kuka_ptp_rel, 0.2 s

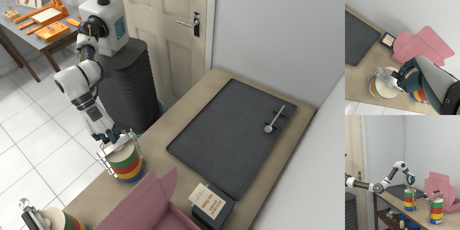R joints 67 55 77 37 -104 4, 504 -620 1061, -2 0 -100, 92 -39 -2, 13, tips 15 32 124, 23 60 126, 6 60 125, -10 43 56, -22 42 51. Torso joints 230. Base. Camera 914 -863 1649, -34 53 -77, 89 44 -9

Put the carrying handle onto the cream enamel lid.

PTP_REL {A1 -0.29, A2 0.19, A3 0.15, A4 0.27, A5 0.12, A6 0.15}
GRIP(0.0)
SET_thumb({thumb_x -0.3, thumb_y -3.2, thumb_z 1.0})
SET_index({index_x -0.5, index_y 1.3, index_z 0.9})
SET_middle({middle_x 0.7, middle_y 2.1, middle_z 0.9})
